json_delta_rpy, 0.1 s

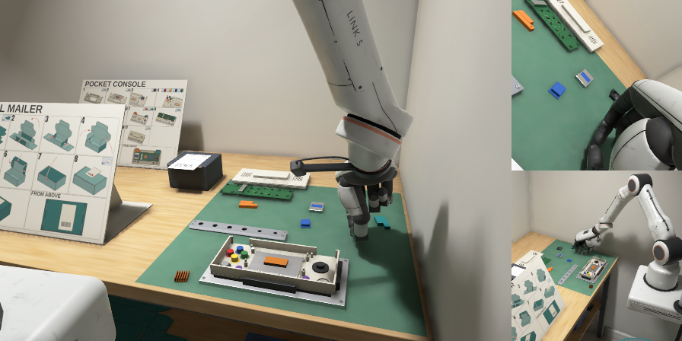R 598 -357 819, 4 -14 -99, 99 10 2, 0, tips 24 52 155, 26 80 157, 9 61 96, -14 57 86, -30 57 78. Base. Camera -42 -303 1199, 91 21 -36, 21 -98 -4

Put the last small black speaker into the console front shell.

{"arm": {"position": {"x": -11.1, "y": 4.2, "z": 9.0}, "rotation": {"roll": 0.5, "pitch": 1.5, "yaw": 2.5}, "middle": {"middle_x": 0.0, "middle_y": -0.1, "middle_z": -1.6}, "ring": {"ring_x": -0.5, "ring_y": 0.1, "ring_z": -1.2}, "little": {"little_x": -0.1, "little_y": 0.2, "little_z": -1.0}}}
